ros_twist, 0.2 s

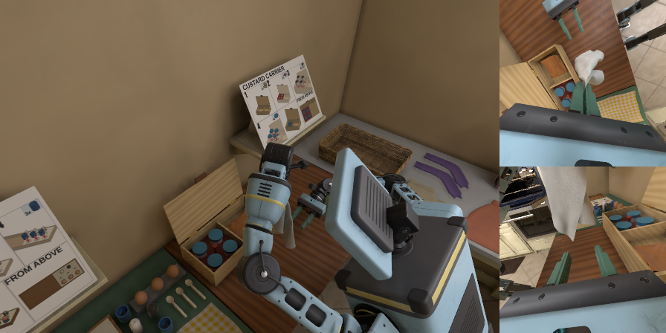R 483 -60 149, 0 97 -25, 100 0 1, 45. L 488 87 395, 6 -16 -99, -77 62 -14, 2. Base. Camera 82 678 1141, 51 -57 -65, -74 -67 0

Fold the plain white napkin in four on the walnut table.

right_twist: {linear: {x: -0.005, y: 0.020, z: 0.005}, angular: {x: 0.00, y: 0.00, z: 0.00}}
right_gripper: {position: 0.045}
left_twist: {linear: {x: 0.000, y: 0.001, z: 0.000}, angular: {x: 0.09, y: -0.16, z: -0.70}}
left_gripper: {position: 0.004}
cmd_vel: {linear: {x: 0.000, y: 0.000}, angular: {z: 0.00}}
